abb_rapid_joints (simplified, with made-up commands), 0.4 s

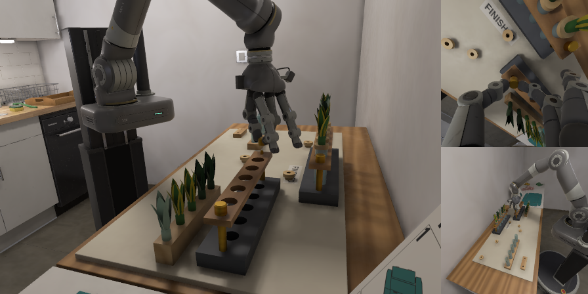R joints -15 30 -1 95 -18 63 11, 625 133 166, 3 -1 -100, 97 -24 4, 16, tips 0 -22 176, 30 100 175, 0 17 178, -30 95 176. Torso joints 812. Camera 1143 -422 380, -74 60 -30, 64 77 -5
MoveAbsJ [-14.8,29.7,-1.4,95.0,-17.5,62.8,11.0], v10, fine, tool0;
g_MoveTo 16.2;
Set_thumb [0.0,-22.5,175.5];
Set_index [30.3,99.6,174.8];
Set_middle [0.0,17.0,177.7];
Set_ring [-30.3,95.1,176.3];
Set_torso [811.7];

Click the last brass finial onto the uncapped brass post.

MoveAbsJ [-14.9,29.7,-1.4,95.4,-17.4,62.1,11.4], v10, fine, tool0;
g_MoveTo 1.2;
Set_thumb [0.0,-12.1,172.0];
Set_index [30.3,99.3,175.0];
Set_middle [0.0,1.0,171.1];
Set_ring [-30.3,94.7,176.5];
